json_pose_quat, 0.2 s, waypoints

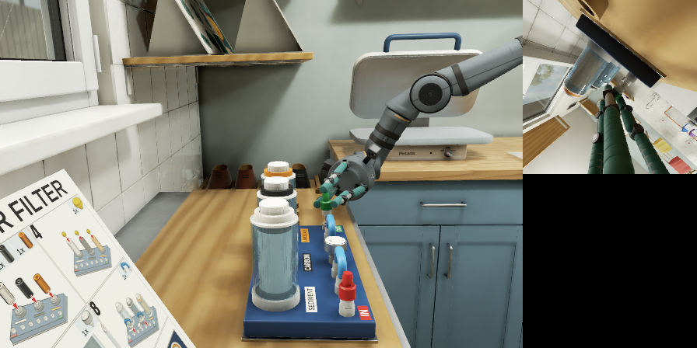R 725 113 946, 41 91 -1, -15 5 -99, 26. Base. Camera 785 954 1207, 8 -97 -24, -100 -8 -3
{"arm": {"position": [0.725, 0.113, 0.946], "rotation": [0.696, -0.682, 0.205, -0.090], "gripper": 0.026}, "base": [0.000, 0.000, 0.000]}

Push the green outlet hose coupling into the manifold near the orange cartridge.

{"arm": {"position": [0.726, 0.113, 0.946], "rotation": [0.696, -0.682, 0.206, -0.090], "gripper": 0.017}}
